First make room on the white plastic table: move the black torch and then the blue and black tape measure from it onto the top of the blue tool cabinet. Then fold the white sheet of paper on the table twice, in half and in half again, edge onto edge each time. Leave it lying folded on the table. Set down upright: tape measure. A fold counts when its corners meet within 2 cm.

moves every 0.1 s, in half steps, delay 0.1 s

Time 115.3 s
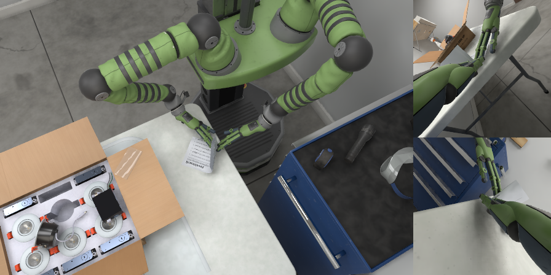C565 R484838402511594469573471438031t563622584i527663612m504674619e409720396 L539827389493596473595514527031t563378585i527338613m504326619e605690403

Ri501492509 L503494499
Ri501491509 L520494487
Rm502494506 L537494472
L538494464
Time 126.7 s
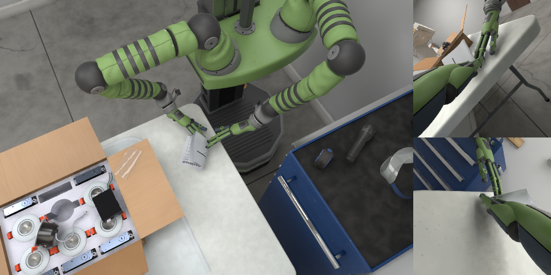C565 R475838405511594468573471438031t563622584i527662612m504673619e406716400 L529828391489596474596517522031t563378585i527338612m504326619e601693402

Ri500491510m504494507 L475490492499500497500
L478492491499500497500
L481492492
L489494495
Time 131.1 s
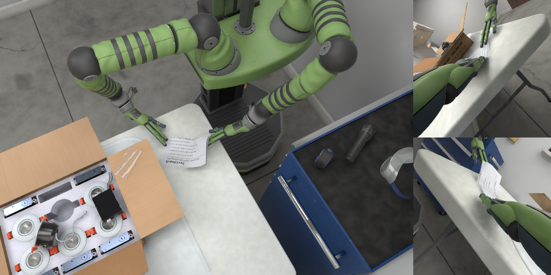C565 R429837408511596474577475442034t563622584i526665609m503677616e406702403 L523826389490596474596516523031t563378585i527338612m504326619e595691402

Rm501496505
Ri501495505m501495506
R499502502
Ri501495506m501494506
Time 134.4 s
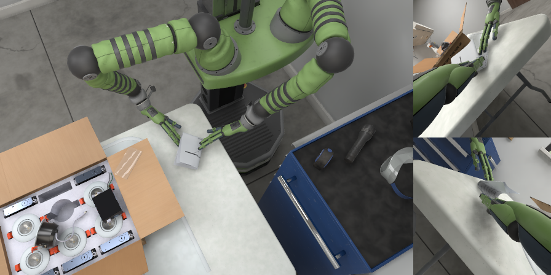C565 R447837409510595472571473435031t563622584i527662612m505674619e404704406 L521827389490596474596516523031t563378585i527338612m504326619e593691402

Ri502495505m501495505
L500502500
Rm501495505
hold
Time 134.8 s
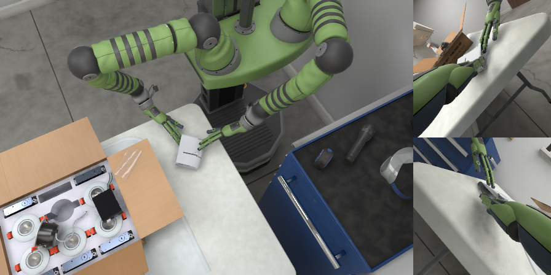C565 R448837409510595472571474434031t563622584i527662612m504674619e404704406 L521827389490596474596516523031t563378585i527338612m504326619e592692402

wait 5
Rm501496505
L502500501
L506504496501504498500
L511508494501506498500
L512512492500506500500
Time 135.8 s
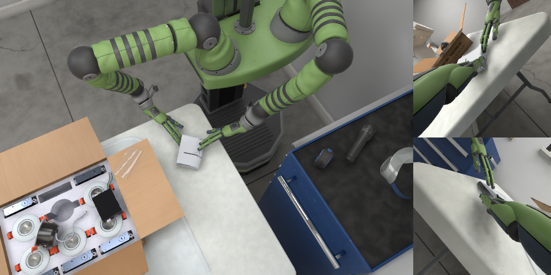C565 R448837409510596472571474434031t563622584i527662612m504674619e404704406 L521828388490596474596516523031t563378585i527338612m504326619e593692402

L510514496500506500500
Ri502496505 L506516496500506500500
L506514496
L505508498500502500500
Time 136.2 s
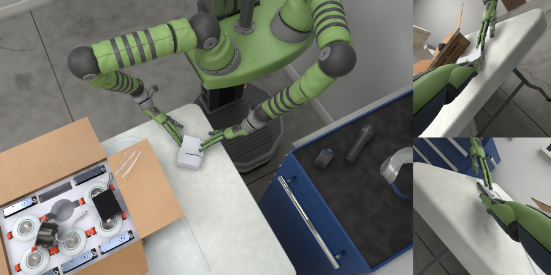C565 R448837409510596472571474434031t563622584i527662612m504674619e404704406 L523830387490596474597515518031t563378585i527338612m504326618e596695401

Rm501496504
R501506503506500507500
Rm501495505
Ri502495505 Lm500501501
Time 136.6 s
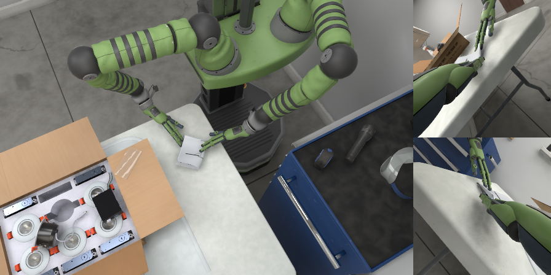C565 R448837409510596472571474435031t563622584i527663612m504674618e404704406 L523832386489596474597516517031t563378585i527337612m504326618e597697401

hold
L499504502
L499512502i500501500
R491498501506496507500i502495505 L501518503
R471484497506494507500
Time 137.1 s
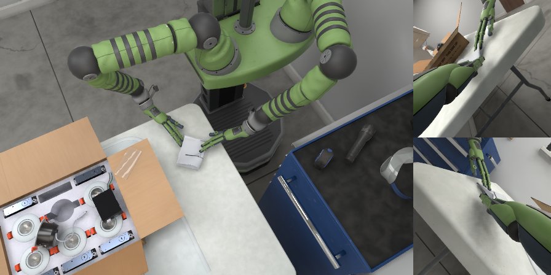C565 R449837409510596472571474434031t563622584i527663612m504674618e404705406 L523833387489596474597516517031t563378585i527337612m504326618e597697401

R459458490505492509500
R462424476i500496504m499497504 Li501502503
R495418465i499502498m499501499 L502500501m500502503
R539446462i498504496m499504496
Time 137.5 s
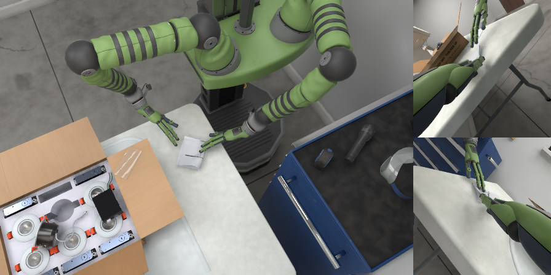C565 R442828406508596475574477436026t563622584i529657617m505670624e407695403 L523834387488596474597516517032t563378585i527337611m504325617e597699401

R562492475500500500500i498504496 Li501503503
R552526499m500502497 Lm500503503
R528544522i500501499 Li501503503
R514548536
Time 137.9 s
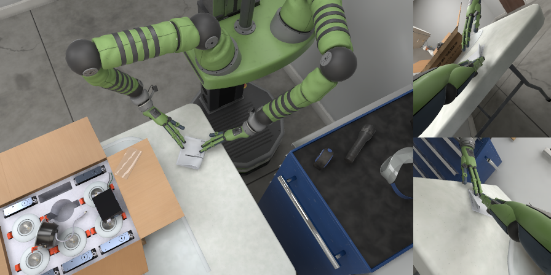C565 R451827403507597475574478436030t563622584i527662613m504673619e410690400 L523834386488596474597517517031t563378585i527338611m505326619e598699401

R511544537 Li501502503
R509538536
R508528529 Li501502503
Lm499502503
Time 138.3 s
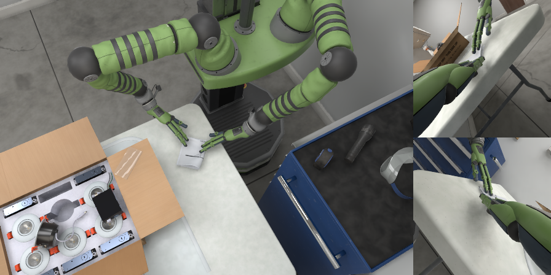C565 R453835409508596475574478436031t563622584i527662612m504673619e406701402 L523834386488596474597517517031t563378585i527337612m505326619e598699401

hold
hold
Rm502499502
Ri501498502m502498503 L501500503i501503503
L501482503
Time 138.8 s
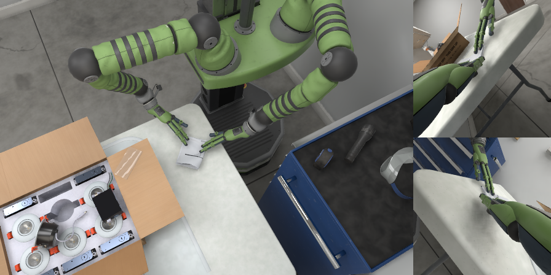C565 R453836410508596474573477436032t563622584i526663611m503675617e405704404 L523834386488596474597517517031t563378585i527338612m505326619e598700401

Ri502498503 L501462498m499502502
Rm502497503 L497452471500500496500m499502501
Rm502497504 L489458442i500499499m500500499
Ri501497503 L486474412500502496500i499498498m500498497
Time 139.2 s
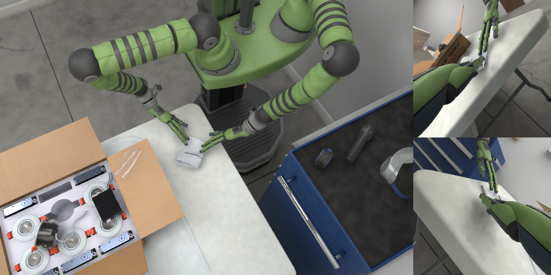C565 R453836410508596474573476436032t563622584i527663611m504675618e405704404 L523829385489596474597516517029t563378585i528340615m504329622e598694401

Ri500497503 L483490403i499498498
L488516422499500497500
L493538454
Rm501497503 L497550481
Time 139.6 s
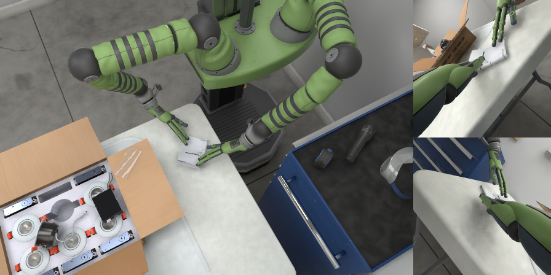C565 R453836410509596474573476437031t563622584i528662612m505675618e405704404 L520828368491596474598513516031t563378585i527338613m504327619e600697401

L500546496
Rm500497503 L500530500
Li500502502m501501501
Li501504504m501501502
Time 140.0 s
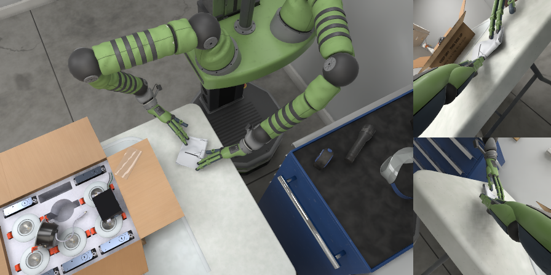C565 R453836410509596474573476437031t563622584i527662612m504674619e405704404 L519834366489596474597515516033t563378585i526335608m503325616e601705400

Ri500498502 L501502503i501505505
Rm501497504 L503482503i501505506m502503504
L503458508i501506507
L510446534i500505506
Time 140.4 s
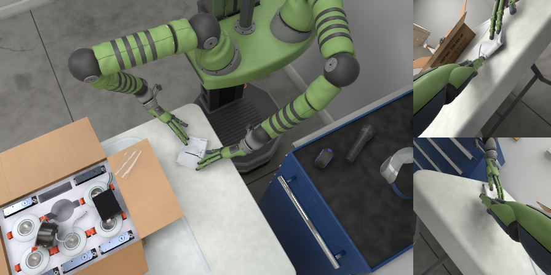C565 R453836410509596474574476437031t563622584i527662612m504675618e405704404 L520833366489596474597515517031t563378585i528337611m504326619e602706400

Rm500496504 L518452563i500502503m499500500
Ri500498503 L522488574i500498499m499499499
L519524559i500497497
R499502502 L509548536
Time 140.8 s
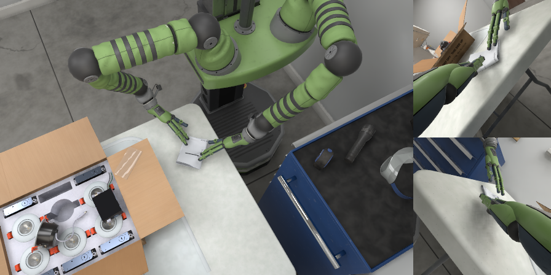C565 R453836410509596474574476437031t563622584i527662612m504674619e405704404 L522827376491596474598514517030t563378585i527339614m504326619e599694402

Rm501496504 L504550517
L500534504
hold
Ri500497502 Li501504504
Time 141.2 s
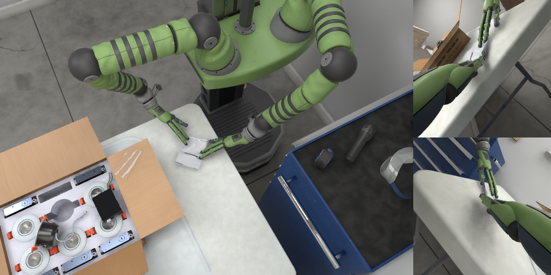C565 R453836410509596474574476437031t563622584i527662613m504674619e405704404 L523834379490596473597515516034t563378585i526335609m503324616e598700401

R499502502 L502504501i501505505m502504504
L504482502i501506506
L504458506i501506507m502504505
L512446533i500505507m501503504
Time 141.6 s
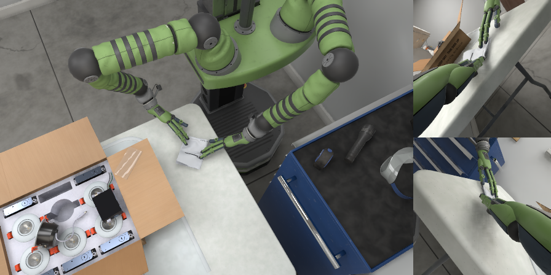C565 R453836410509596473574476437031t563622584i527662612m504674619e405704404 L523833379489596474597516517031t563378585i528337611m504326618e599701400

Ri500498502 L517454565i500502503
L521488575i500498498m500499499
Ri500499502 L518524561
L511548537m499499498
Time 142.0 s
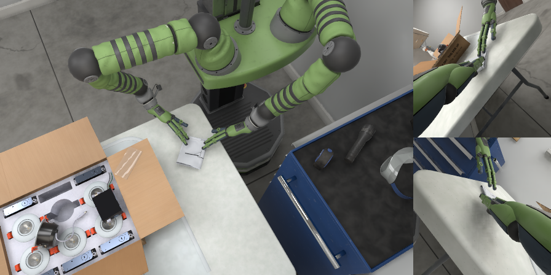C565 R453836410509596474574476437031t563622584i527662612m504674619e405704404 L526827389491596474598514517030t563378585i527339614m505327620e597690402

L504550517
L501534503
hold
Lm501502503
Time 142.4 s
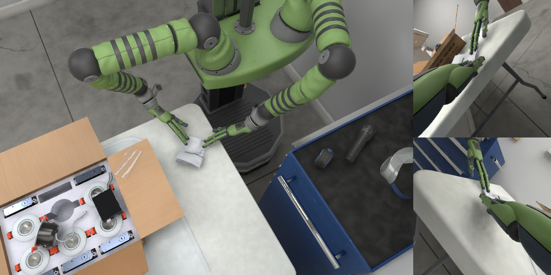C565 R453836410509596474574476437031t563622584i527662612m504674619e405704404 L527834392489596473597516516033t563378585i526335609m503324616e596697401

Li501504505m501503504
Li501505506m501503505
Lm501504505
Li502506507m501505505
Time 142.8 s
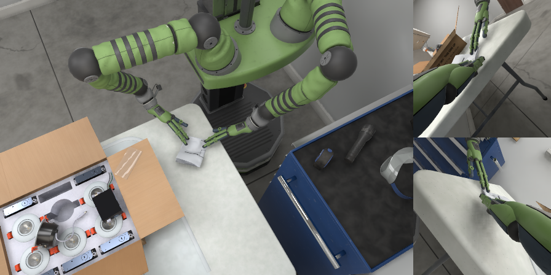C565 R453836410509596474573476437031t563622584i527662612m504674619e405704404 L527835392488596473597517516034t563378585i526335609m504324616e598699401

Li502506507m501504504
L504506502i502506507m502505505
Rm501497505 Li502507507m502505506
Li502507508
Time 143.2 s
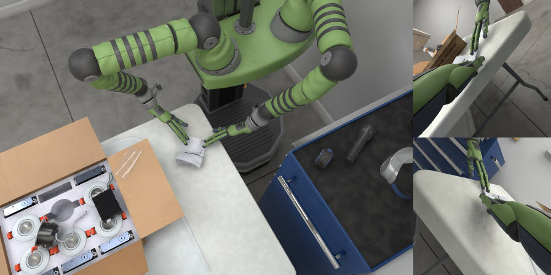C565 R453836410509596474573476437031t563622584i527662612m504674618e405704404 L526834392488596473597517516033t563378585i527336610m504325617e598699401

Li502507508
Rm501499501 Li502507508
Li502508508m501505506
Rm501500500
Li502508508
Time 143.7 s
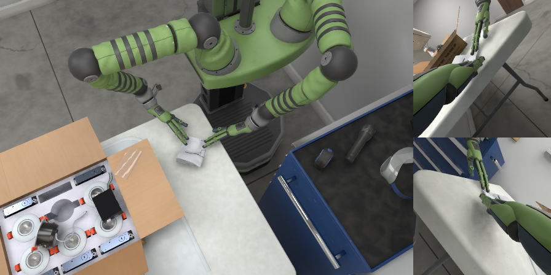C565 R453836410509596473573475437031t563622584i527662613m504674619e405704404 L526834392487595473597518517032t563378585i527337611m504326619e598699401

Rm501500499
Rm501500499 Li502508508
Rm501500498
Ri501499502m502499499 Li502508508
Rm502500498 Li502508509m501505504
Rm501501496 L506502502
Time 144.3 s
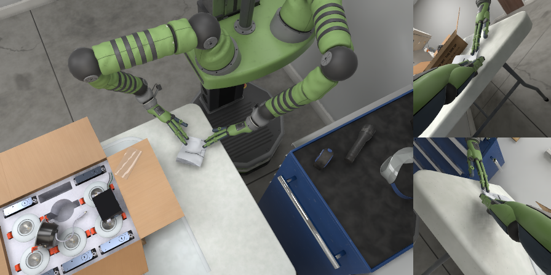C565 R453836410509596473573475437031t563622584i527662613m504674619e405704404 L526834392487595473597518517031t563378585i527338611m504326619e598699401

Ri500498501m501503494 L506482502
Ri500498501m501504492 L508460501
Ri500498501m500501499 L518442503m501502503
R499494502i500497503m499497505 L539434505502496496500i500502503m500498499
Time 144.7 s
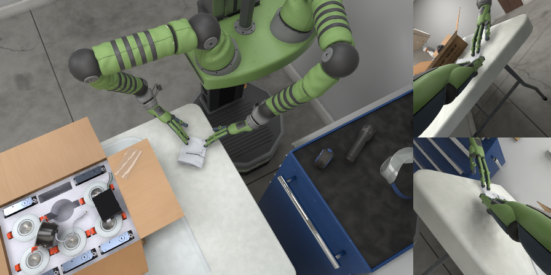C565 R453836410509596474574476437033t563622584i527663611m505677612e405704404 L527830392489596474597515517026t563378585i529344619m505331623e598695401

R499482502m499497505 L572442510502494501500i499495495m499496496
R499468502m499498503 L601454511500490504500i498494493
R501460503 L620464514500488506500
R496456498i500501499 L621466515501488507500i499497497
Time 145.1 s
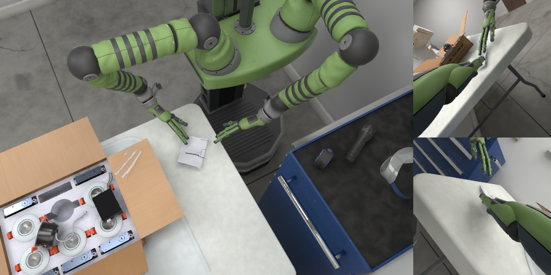C565 R453833410508596475574477436030t563622584i527661613m504674618e406701403 L541820393490596474596516521030t563378585i527340614m504327619e608685404

R479456489 L621466515501488507500
R457456478 L621466515502488505500
R439462469500502500500 L615468514502488505500
R432468466 L605472512500490504500
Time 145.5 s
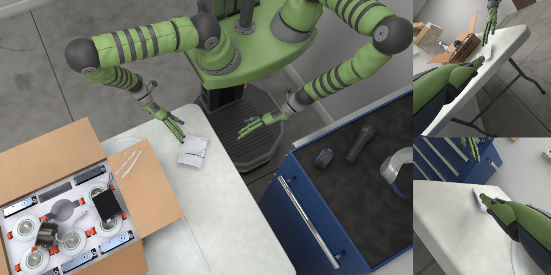C565 R448825408508596475574478436031t563622584i527662613m504674618e408692403 L562814396488596474594520528031t563378585i527337612m504327619e631680410

R440478472500502500500i500501500 L582478510500492504500
R458486481 L557484508501494503500
R480492492 L528492505
hold
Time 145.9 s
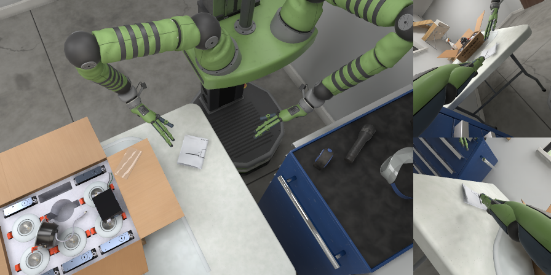C565 R438822403508597475573478436031t563622584i527663612m504674618e410684402 L576810397486595474592522533031t563378585i527337612m504327619e647676419

R499498502i500500499
L501498503
Ri500500499
hold
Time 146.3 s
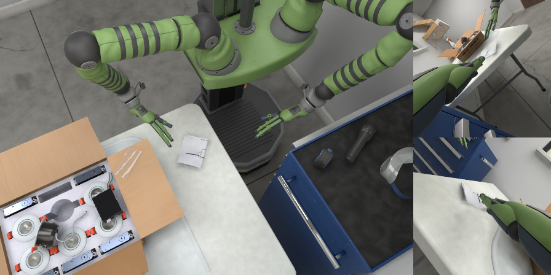C565 R438821402507597475573478436031t563622584i527662612m504674618e411684402 L577810397487596474592522533031t563378585i527337612m504327619e648676420

Ri500500501
L487502501498502499500
L464508498499504497500
L434514497499508497500
Ri500500499 L411520496500510496500
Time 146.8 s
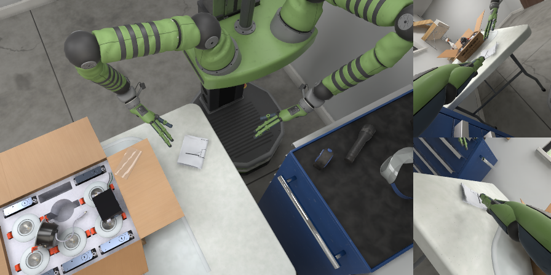C565 R438821402507597475573478436031t563622584i527663612m504674618e410684402 L575811397487596474592522532031t563378585i527337612m504327619e646676419

L396524497498510495500
Ri500500499 L387524495499512493500
L386524495499512493500
L386524495499512493500
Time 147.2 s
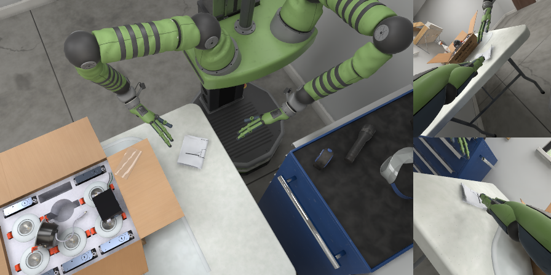C565 R438821402507597475573478436031t563622584i527662612m504674618e410684402 L557815396488596474595519526031t563378585i527337612m504327619e628680410

R515502506 L387526495498512495500
R534506512 L391528497498512495500
R557514519 L412536499498508495500
R572522525500498500500 L441548502499506497500
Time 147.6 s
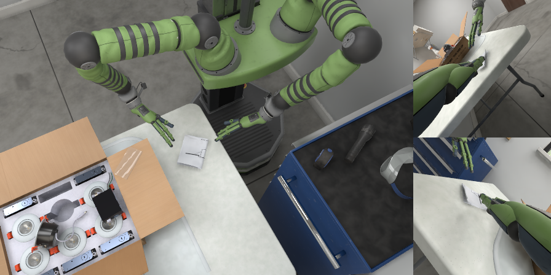C565 R440822403507597475573478436031t563622584i527662612m504674618e410685402 L537820395490596474597515519031t563378585i527337612m504327619e607684404

R566530529 L471554503
R547536528 L488554502
R526538526 L497548501
R512538524 L501542503
